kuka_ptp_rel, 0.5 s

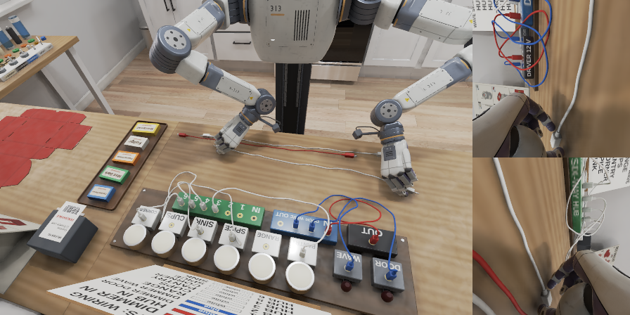R joints 94 15 -133 119 54 -106 104, 425 -200 813, -9 -71 -69, 99 -13 -1, 13, tips 15 27 124, 15 67 125, 6 43 74, -10 40 66, -21 39 60. L joints 67 71 -102 122 2 -69 46, 502 388 813, 26 67 -70, -93 36 0, 14, tips 15 -27 124, 15 -67 125, 6 -44 74, -10 -40 66, -21 -39 60. Torso joints 653. Base. Camera 1011 91 1485, -61 -25 -75, -25 96 -12

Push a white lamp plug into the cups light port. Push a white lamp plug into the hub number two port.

R: GRIP(0.9)
R: SET_thumb({thumb_x 0.0, thumb_y 8.8, thumb_z 0.1})
R: SET_index({index_x 1.0, index_y -9.4, index_z 0.4})
L: GRIP(0.5)
L: SET_thumb({thumb_x 0.3, thumb_y -7.2, thumb_z -1.1})
L: SET_index({index_x 0.5, index_y 6.5, index_z -1.5})
L: SET_middle({middle_x 0.1, middle_y 0.1, middle_z -5.9})
L: SET_ring({ring_x 0.1, ring_y 0.3, ring_z -4.2})
L: SET_little({little_x 1.1, little_y -1.1, little_z -4.9})
